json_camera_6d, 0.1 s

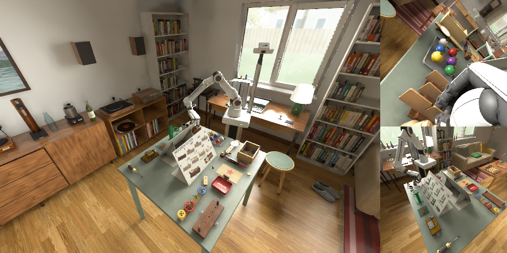R 52 -1 1801, -10 91 41, 67 36 -64, 0, tips 20 56 176, 34 74 178, 9 76 177, -14 59 81, -31 59 73. Base. Camera 1064, -1 -83 -56
{"arm": {"position": [0.052, -0.001, 1.801], "rotation": [0.732, -0.213, 0.647, 0.675, 0.362, -0.644], "gripper": 0.000, "thumb": [0.020, 0.056, 0.176], "index": [0.034, 0.074, 0.178], "middle": [0.009, 0.076, 0.177], "ring": [-0.014, 0.059, 0.081], "little": [-0.031, 0.059, 0.073]}, "base": [0.000, 0.000, 0.000]}

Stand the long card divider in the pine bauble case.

{"arm": {"position": [0.051, -0.019, 1.788], "rotation": [0.732, -0.212, 0.647, 0.674, 0.360, -0.645], "gripper": 0.000, "thumb": [0.023, 0.072, 0.171], "index": [0.032, 0.066, 0.175], "middle": [0.008, 0.070, 0.174], "ring": [-0.014, 0.061, 0.080], "little": [-0.031, 0.059, 0.072]}, "base": [0.000, 0.000, 0.000]}
